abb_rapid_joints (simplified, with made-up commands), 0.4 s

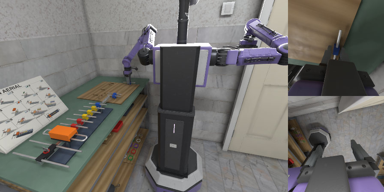R joints 80 104 126 123 -16 -144 79, 322 -442 1066, 0 0 -100, 0 -100 0, 94. L joints 125 1 -51 121 83 -49 5, 308 506 821, 0 0 -100, 100 3 0, 30. Torso joints 705. Base. Camera -890 -49 1315, 84 29 -45, 29 -95 -5
T_ROB_R: MoveAbsJ [80.3,104.4,126.4,122.6,-15.5,-144.2,79.3], v10, fine, tool0;
T_ROB_R: g_MoveTo 94.0;
T_ROB_L: MoveAbsJ [125.1,0.8,-50.5,120.5,83.0,-48.6,4.9], v10, fine, tool0;
T_ROB_L: g_MoveTo 30.0;
Set_torso [705.4];
Set_base [0.0,0.0,0.0];

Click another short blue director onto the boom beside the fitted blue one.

T_ROB_L: MoveAbsJ [124.7,1.3,-50.0,120.3,83.4,-47.8,4.4], v20, fine, tool0;
